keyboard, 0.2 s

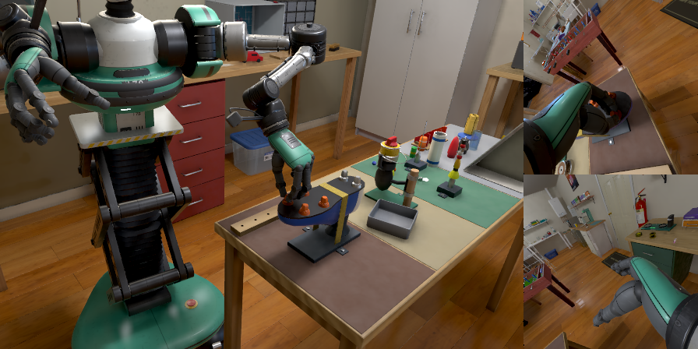R -254 205 557, 81 54 -25, -26 -6 -96, 96, tips 15 -12 123, 21 106 124, 4 106 125, -13 107 122, -28 104 102. L 80 447 767, 0 100 1, -75 -1 66, 5, tips 17 -38 123, 24 -57 125, 6 -58 124, -10 -41 63, -21 -40 57. Base. Camera 614, 2 46 89, 100 -5 0

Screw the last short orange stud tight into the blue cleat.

L> w1 e22 x5 thumb 0 -3 -1 index 0 1 -1 ring 0 0 -2
